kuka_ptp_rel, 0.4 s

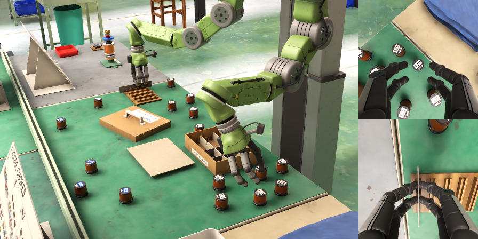R joints 57 12 29 56 139 120 -8, 345 -597 39, 0 0 -100, -1 100 0, 0, tips 18 -6 146, 18 8 146, -18 7 146, -18 -7 146. L joints 17 -16 56 61 97 146 -39, 385 390 92, -30 32 -90, 73 69 0, 43, tips 18 30 147, 18 -29 146, -18 -29 146, -18 29 146. Torso joints 774. Base. Camera 999 1290 779, -37 -83 -43, -90 43 -5

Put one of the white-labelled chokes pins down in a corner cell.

R: PTP_REL {A1 -0.16, A2 -2.11, A3 5.50, A4 1.57, A5 -4.67, A6 7.82, A7 -4.51}
R: SET_ring({ring_x 0.0, ring_y -1.1, ring_z 0.1})
L: GRIP(43.4)
